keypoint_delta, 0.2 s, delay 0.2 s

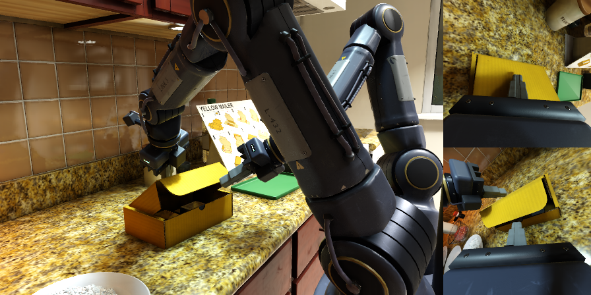R 6 215 736, -80 55 25, 55 49 68, 0. L -134 218 783, -9 82 56, 57 -42 71, 0. Base. Camera 341, 0 19 98, 100 2 0

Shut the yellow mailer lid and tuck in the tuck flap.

R499499501499501496498502496 L500501500500501499500501499 B500500500
